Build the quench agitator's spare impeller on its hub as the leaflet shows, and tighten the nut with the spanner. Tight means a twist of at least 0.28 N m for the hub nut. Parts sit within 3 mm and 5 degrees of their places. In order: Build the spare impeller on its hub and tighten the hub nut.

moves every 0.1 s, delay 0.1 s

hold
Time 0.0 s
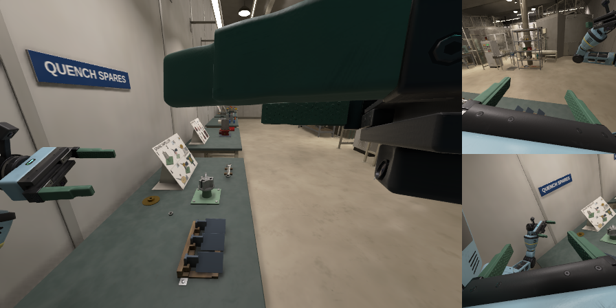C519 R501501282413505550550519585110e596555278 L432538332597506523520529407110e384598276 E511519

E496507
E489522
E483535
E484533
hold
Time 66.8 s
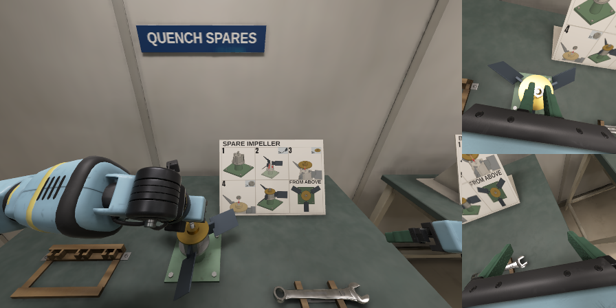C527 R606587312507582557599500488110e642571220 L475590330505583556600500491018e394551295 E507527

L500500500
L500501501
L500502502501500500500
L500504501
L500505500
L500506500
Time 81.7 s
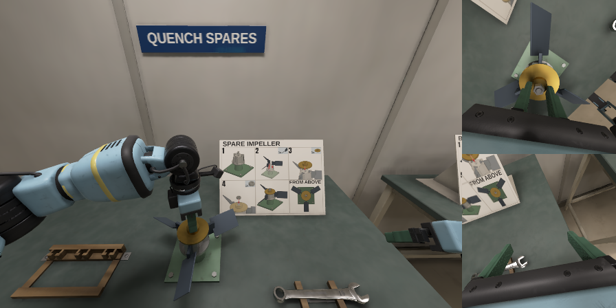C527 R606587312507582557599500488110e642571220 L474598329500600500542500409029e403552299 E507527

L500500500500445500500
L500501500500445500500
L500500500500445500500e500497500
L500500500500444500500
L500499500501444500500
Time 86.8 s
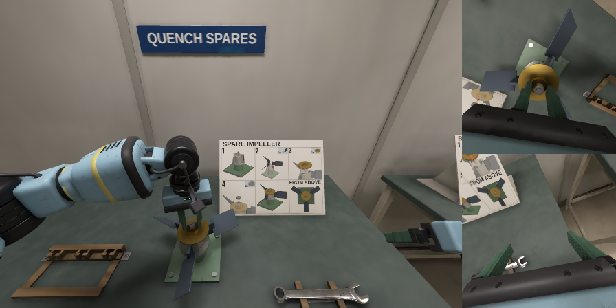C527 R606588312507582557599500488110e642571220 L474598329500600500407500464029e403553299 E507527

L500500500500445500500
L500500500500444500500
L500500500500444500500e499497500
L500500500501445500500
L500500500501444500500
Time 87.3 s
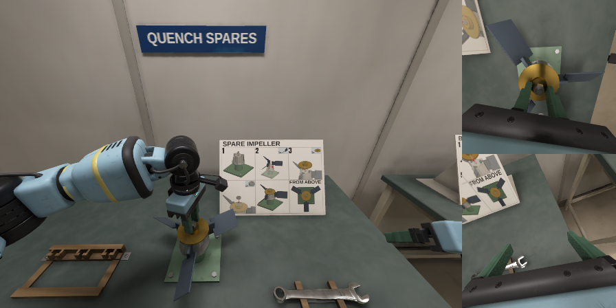C527 R606587312507582557599500488110e642571220 L474598329500600500483500401029e403552299 E507527

L500499500500444499500
L500500500500444499500
L500500500500445500500
L500500500500445500500
L500500500500445500500e500497500
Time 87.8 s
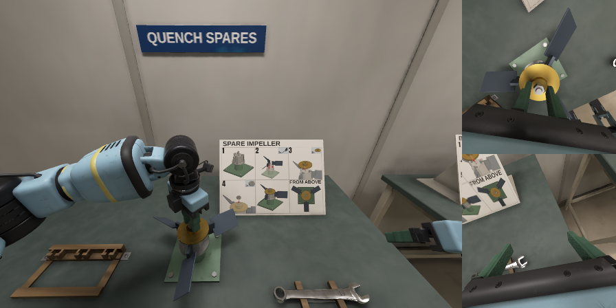C527 R606587312507582557599500488110e642571220 L474598329500600500577500436029e403553299 E507527

L500500500500445500500
L500500500500444500500
L500501500500444500500
L500500500500444500500
L500500500500448500500
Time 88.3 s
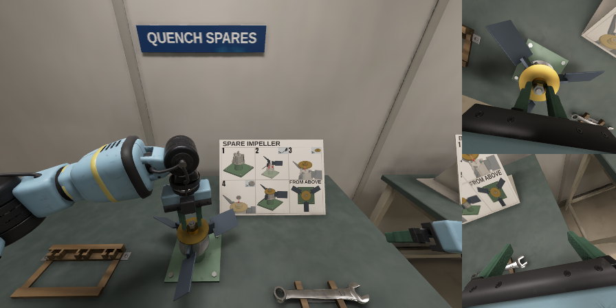C527 R606587312507582557599500488110e642571220 L474598329500600500594500534029e403553299 E507527

L500500500500467500500
L500500500500487500500
hold
hold
L500500500500500500471
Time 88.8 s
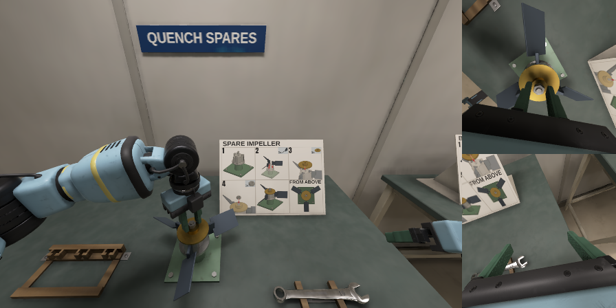C527 R606587312507582557599500488110e642571220 L474598329500600500572500569029e403553299 E507527

hold
hold
hold
L500500500500504500500
L500500500500523500500
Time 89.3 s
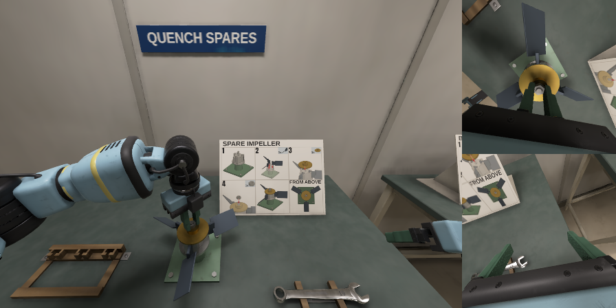C527 R606587312507582557599500488110e642571220 L474598329500600500573500569018e403553299 E507527

L500500500500544500500e500496500
L500500500500554500500
L500500500500556500500
L500500500500555500500
L500500500500555500500
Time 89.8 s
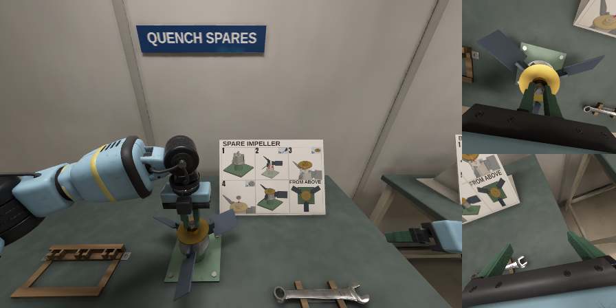C527 R606587312507582557599500488110e642571220 L474598329500600500599500490018e403552299 E507527

L500500500500556500500
L500500500500556500500
L500500500500556500500e500497500
L500500500500555500500
L500500500500555500500
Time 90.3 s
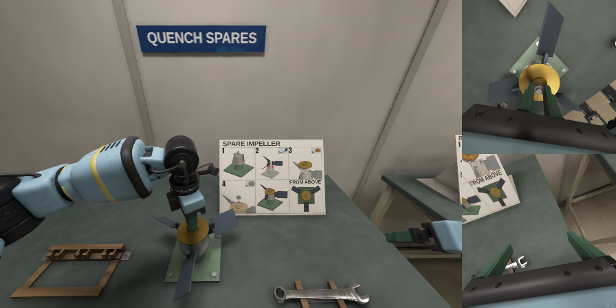C527 R606587312507582557599500488110e642571220 L474598329500600500542500409018e403553299 E507527

L500500500500556501500
L500500500500556501500
L500500500500555500500
L500500500500555500500
L500500500500555500500e500497500
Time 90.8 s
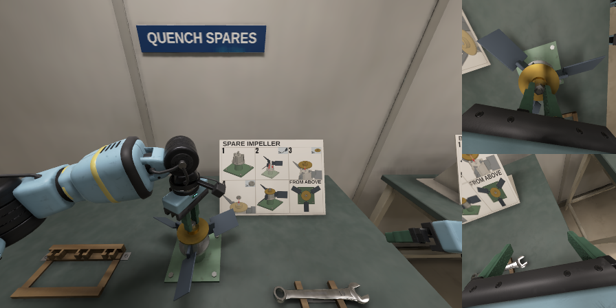C527 R606587312507582557599500488110e642571220 L474598329500600500443500418018e403553299 E507527

L500500500500556500500
L500500500500556500500
L500500500500555501500
L500500500500552501500
L500500500500533500500
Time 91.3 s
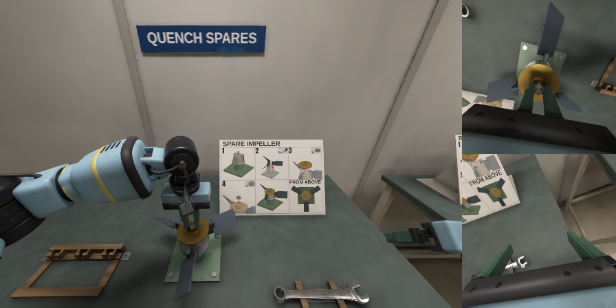C527 R606587312507582557599500488110e642571220 L474598329500600500400500508018e403553299 E507527

hold
hold
hold
L500500500500500500511
hold
hold
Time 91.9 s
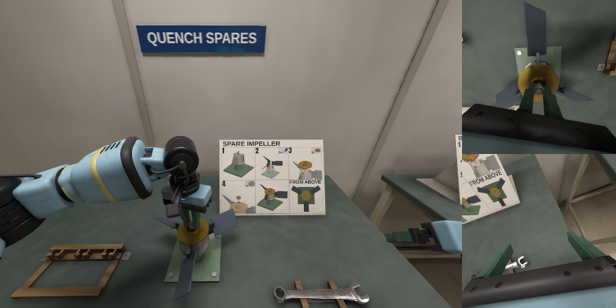C527 R606587312507582557599500488110e642571220 L474598329500600500404500527023e403553299 E507527

hold
L500500500500487500500
L500500500500465500500
L500500500500450500500e500497500
L500500500500445500500
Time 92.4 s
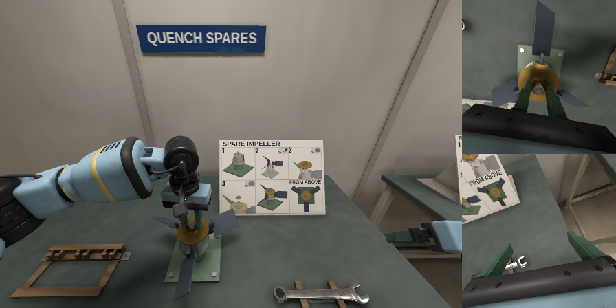C527 R606587312507582557599500488110e642571220 L474598329500600500400500503029e403553299 E507527

L500500500500445500500
L500500500500445500500
L500500500500444500500
L500500500500444500500
L500500500501444500500e499498500
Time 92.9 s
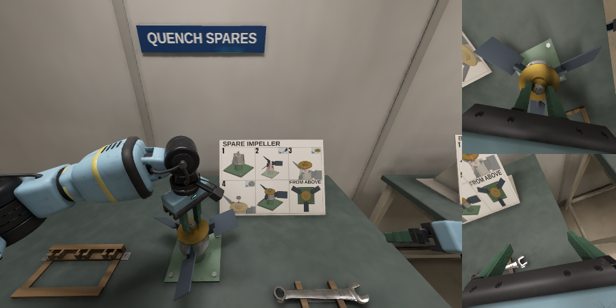C527 R606588312507582557599500488110e642571220 L474598329500600500446500416029e403553299 E507527

L500500500501444500500
L500500500500444499500
L500500500500445499500
L500500500500445500500
L500500500500445500500e500497500
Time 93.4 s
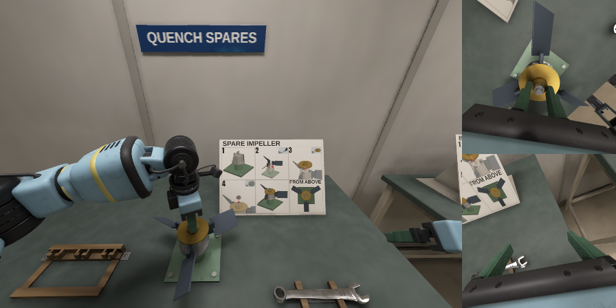C527 R605587312507582557599500488110e642571220 L474598329500600500546500411029e403553299 E507527

L500500500500445500500
L500500500500444500500
L500500500500445500500
L500500500500444500500
L500500500500445500500
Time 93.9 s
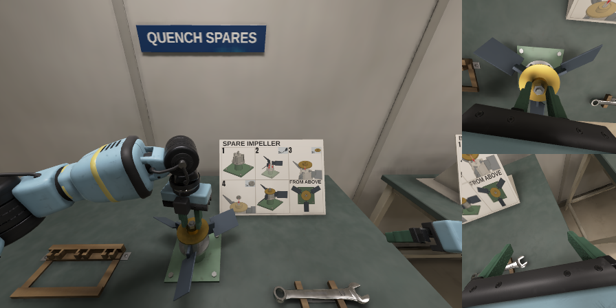C527 R606587312507582557599500488110e642571220 L474598329500600500600500495029e403552299 E507527

L500500500500445500500
L500500500500456500500
L500500500500477500500
hold
hold
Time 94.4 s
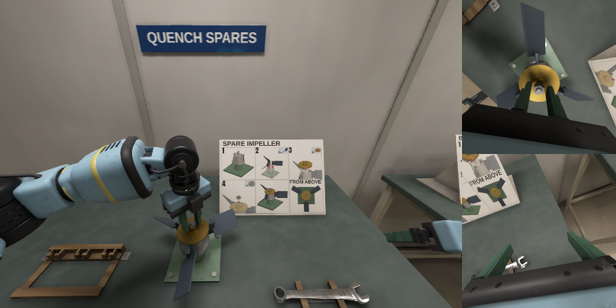C527 R605587312507582557599500488110e642571220 L474598329500600500572500570029e403553299 E507527

L500500500500500500471
hold
hold
hold
L500500500500504500500e500496500
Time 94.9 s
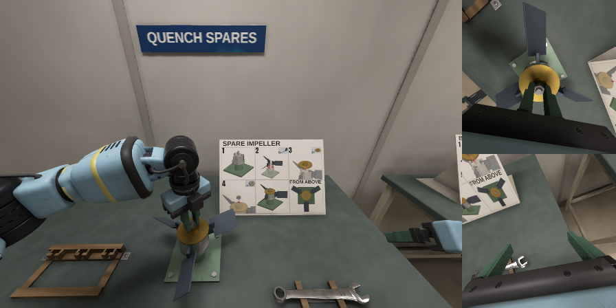C527 R606587312507582557599500488110e642571220 L474598329500600500571500570018e403553299 E507527

L500500500500523500500e500496500
L500500500500544500500
L500500500500554500500
L500500500500556500500
L500500500500556500500
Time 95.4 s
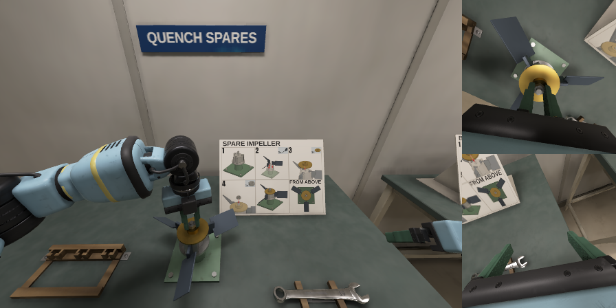C527 R605587312507582557599500488110e642571220 L474598329500600500597500523018e403553299 E507527

L500500500500555500500
L500500500500555500500e500497500
L500500500500556500500
L500500500500555500500
L500500500500555500500
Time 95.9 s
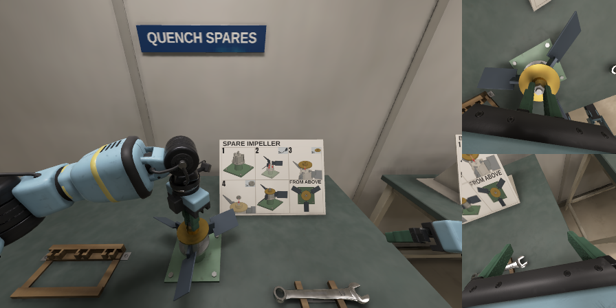C527 R606587312507582557599500488110e642571220 L474598329500600500569500427018e403552299 E507527

L500500500500556500500
L500500500500556500500
L500500500500555500500e500497500
L500500500500556501500
L500500500500556501500
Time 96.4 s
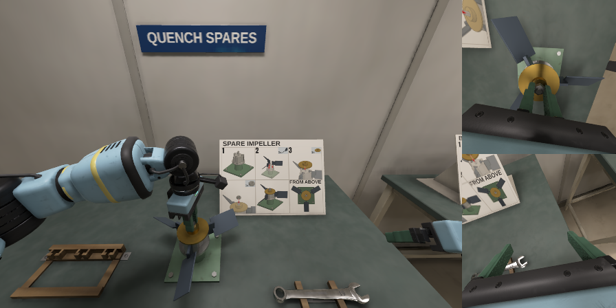C527 R606587312507582557599500488110e642571220 L474598329500600500472500404018e403553299 E507527

L500500500500555500500
L500500500500555500500
L500500500500555500500
L500500500500556500500
L500500500500552500500e500497500
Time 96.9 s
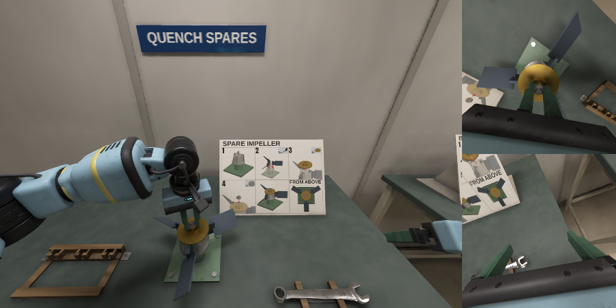C527 R606587312507582557599500488110e642571220 L474598328500600500403500476018e403553299 E507527

L500500500500532500500
L500500500500511500500
hold
hold
L500500500500500500511
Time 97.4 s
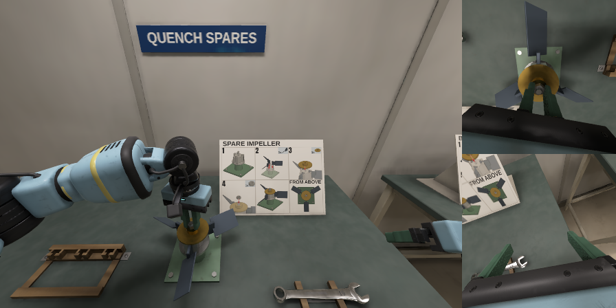C527 R606587312507582557599500488110e642571220 L474598329500600500403500525018e403552299 E507527

hold
hold
hold
L500500500500487500500
L500500500500465500500
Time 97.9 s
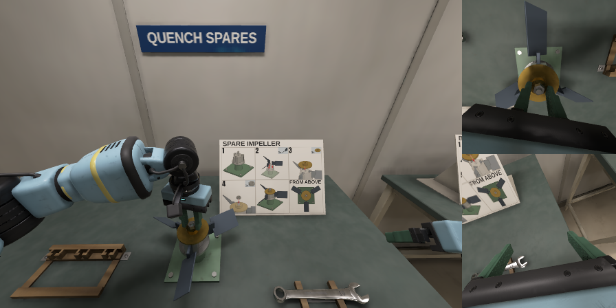C527 R606587312507582557599500488110e642571220 L474598329500600500403500523029e403552299 E507527

L500500500500450500500
L500500500500445500500
L500500500500445500500
L500500500500444500500
L500500500500445500500e500497500
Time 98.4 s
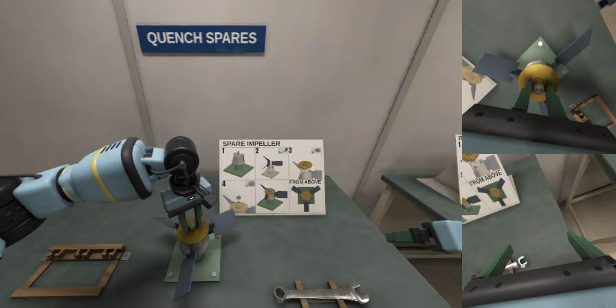C527 R606587312507582557599500488110e642571220 L474598328500600500424500435029e403553299 E507527

L500500500500445500500
L500500500501445500500
L500500500501444500500
L500500500500444500500
L500500500500444499500
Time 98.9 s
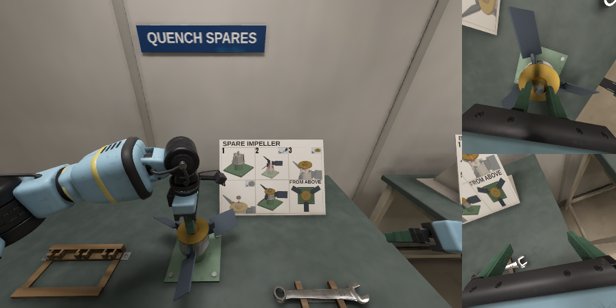C527 R606587312507582557599500488110e642571220 L474598329500600500518500402029e403553299 E507527

L500500500500445500500e500498500
L500500500500445500500
L501500500501444500500
L500500500501444500500
L500500500500445500500
